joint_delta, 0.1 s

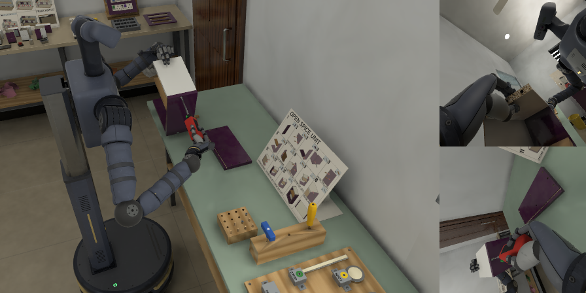R joints -17 54 -2 127 118 -33 69, 404 -149 1084, 6 94 34, 72 19 -67, 25, tips 10 25 124, 23 55 123, 6 75 125, -11 75 121, -28 63 108. L joints 14 42 11 105 147 -81 -58, 393 230 1208, -4 -93 -38, 2 37 -93, 9, tips 14 -33 124, 23 -57 125, 5 -57 125, -10 -43 56, -22 -42 51. Torso joints 757. Base. Camera -46 -1446 2086, 31 72 -63, 92 -39 1

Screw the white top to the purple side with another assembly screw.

R509506487508496509520485t518550473i498488495m499470488r499488497l502499500 L499497495504495502498491t506453472i495530483m500521488r500500500l500500500 B500500500
